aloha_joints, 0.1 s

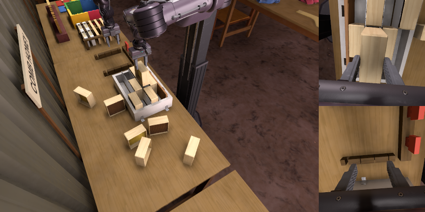R joints 85 88 -123 118 -56 -17 31, 290 -383 196, 0 0 -100, -99 11 0, 57. L joints 86 3 -113 111 -69 -12 100, 284 -31 237, 0 0 -100, 99 -11 0, 45. Torso joints 930. Base. Camera 683 703 908, -37 -51 -78, -82 58 1
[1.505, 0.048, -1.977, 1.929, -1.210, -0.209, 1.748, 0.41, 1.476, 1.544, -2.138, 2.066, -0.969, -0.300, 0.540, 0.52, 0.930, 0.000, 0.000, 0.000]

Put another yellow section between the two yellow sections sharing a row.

[1.499, 0.053, -1.982, 1.926, -1.202, -0.214, 1.739, 0.32, 1.476, 1.545, -2.138, 2.065, -0.968, -0.300, 0.539, 0.52, 0.930, 0.000, 0.000, 0.000]
